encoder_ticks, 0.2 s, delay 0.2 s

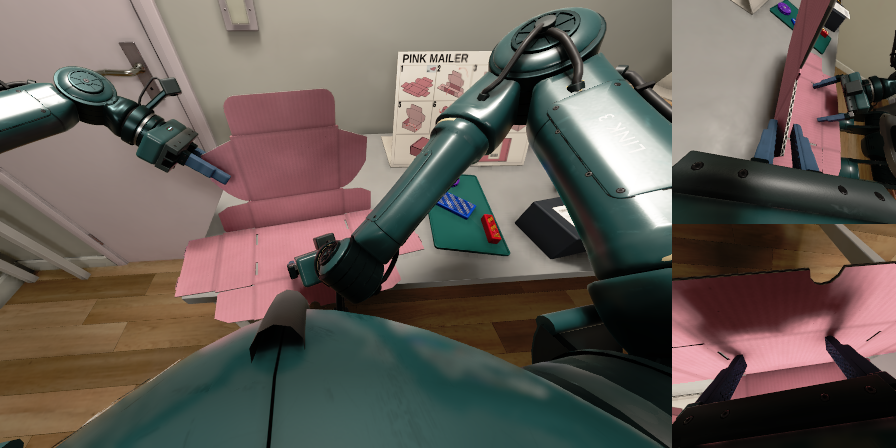R joints 105 13 -124 135 -139 76 -56, 361 -29 18, 62 13 -78, -21 98 0, 110. L joints 97 46 -98 81 141 -72 -58, 506 139 145, -14 -72 -68, -97 -2 23, 20. Torso joints 296. Base. Head -10 49. Camera 104 -14 420, 64 -12 -76, -18 -98 0
3247,2196,637,3590,463,2916,1412,110,3154,2576,927,2968,3651,1230,1391,20,296,0,0,2048,1929,2610

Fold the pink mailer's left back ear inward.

3240,2194,629,3576,465,2905,1412,110,3057,2472,989,2630,3679,960,1360,20,294,0,0,2048,1930,2610
